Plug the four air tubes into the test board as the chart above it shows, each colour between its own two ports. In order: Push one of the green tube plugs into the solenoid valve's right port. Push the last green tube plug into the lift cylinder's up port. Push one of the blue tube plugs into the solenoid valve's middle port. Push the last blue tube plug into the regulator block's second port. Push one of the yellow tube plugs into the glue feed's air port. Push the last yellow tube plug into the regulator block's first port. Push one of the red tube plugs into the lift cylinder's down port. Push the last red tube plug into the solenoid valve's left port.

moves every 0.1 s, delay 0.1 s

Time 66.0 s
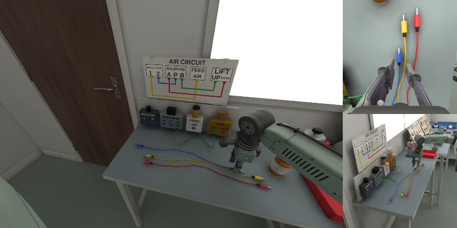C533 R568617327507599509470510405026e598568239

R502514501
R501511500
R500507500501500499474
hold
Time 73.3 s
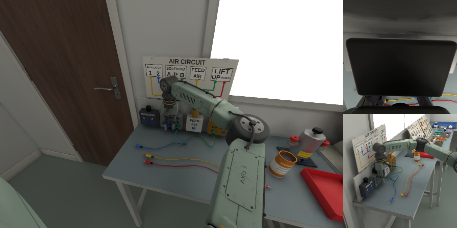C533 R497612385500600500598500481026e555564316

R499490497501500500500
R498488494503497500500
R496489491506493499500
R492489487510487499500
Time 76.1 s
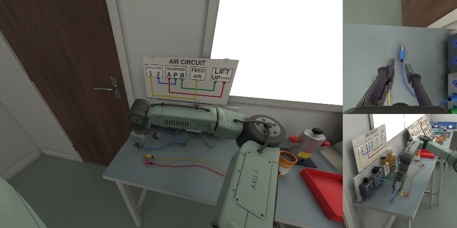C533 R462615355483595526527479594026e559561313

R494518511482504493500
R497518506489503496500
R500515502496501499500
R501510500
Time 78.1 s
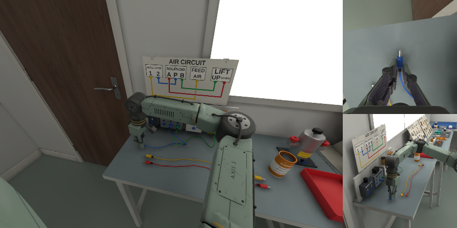C533 R460619360491599509538495592012e549563320

R503482509516527512500e522487483
R504484512514528514500e518492486
R505488515508529514500e512496491
R507491517503531514500e507499495
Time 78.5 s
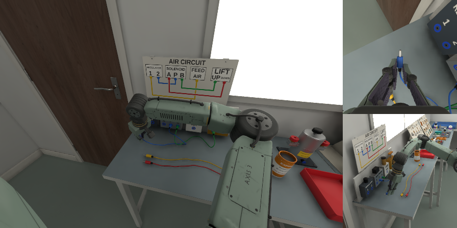C533 R461612364484592536570485570012e557558313

R508496518496531512500e498500501
R507499519491532509500
R507502518485530505500
R507504517482529502500
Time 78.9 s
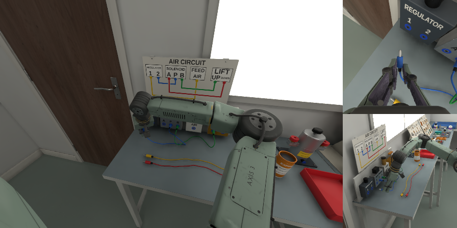C533 R464610371486591540595501531012e556557313

R506505515481526500500
R505505513482523497500
R504505511485518496500
R503504510489513497500e476499510
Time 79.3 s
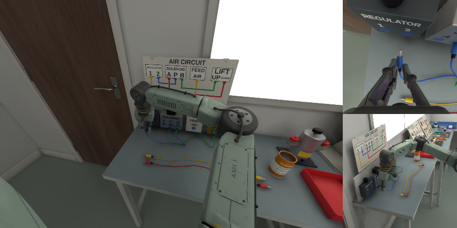C533 R467612378497598517600504492012e545559320

R503503511494507498500
R503500513
R503500511
R502500508
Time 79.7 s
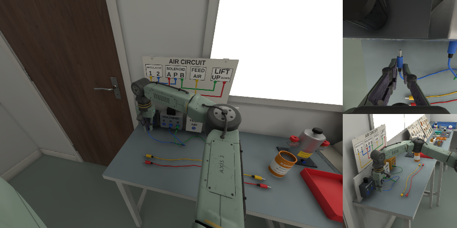C533 R468613383502600506598500480012e538559323

hold
hold
hold
R500500501
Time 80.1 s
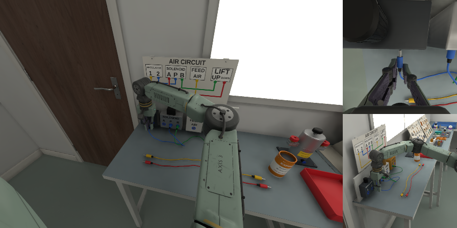C533 R468613385502600507598500480012e537560323

R499500503
R500500504
R500500504500499500500
R501500505
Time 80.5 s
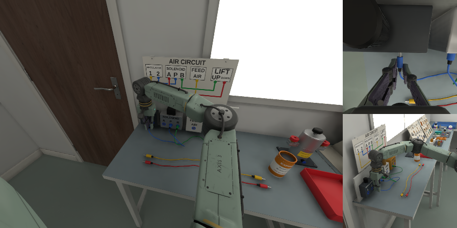C533 R468613386502600507598500480012e536560324

R502500507501500500500
R503500508
R502500509
R502500510
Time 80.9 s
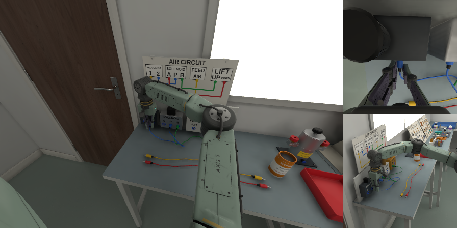C533 R469613388501600507598500481012e535560324

R502500511
R502500510502500500500
R503501511
R503501512
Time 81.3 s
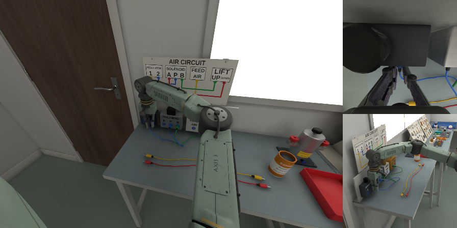C533 R469613390502600506598500481012e534561325

R503501513
R503501514
R503501512
R503501512504500500500
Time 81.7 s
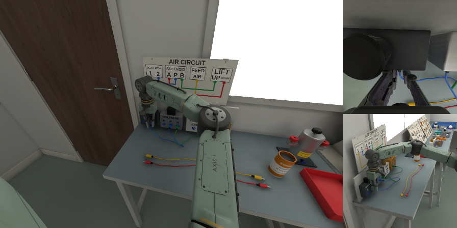C533 R469613391502600505598499481012e533562326

R503501511
R502501507
R501500502503501500500e504495498
R500500500502501500500e503495498
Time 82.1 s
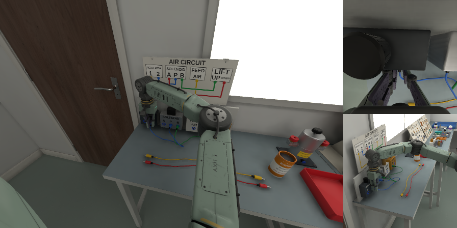C533 R469613391501600506598500481012e533562325

R500500499
R500500499
R500500499500500500500
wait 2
R500500499500500500514
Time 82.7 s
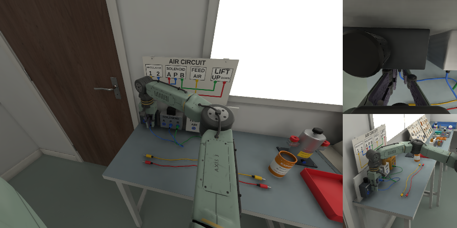C533 R469613390501600507598500481012e534560325

hold
hold
hold
hold
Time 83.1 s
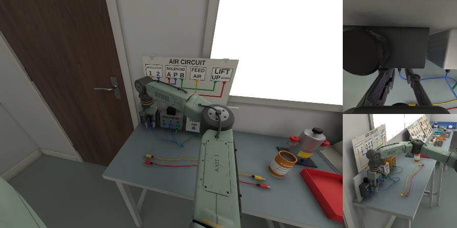C533 R469613390501600507598500481027e534561325

hold
R499497499
R499492497
R502488492501502500500
R508486486503504500500
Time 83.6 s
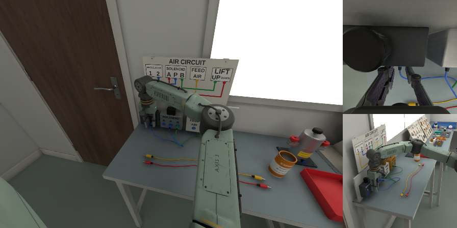C533 R469612390501600507598500481026e534560324

R517487479505508500500
R528489472508512500500e542483476
R538491468511516500500e551490470
R546493464513518501500e557498464
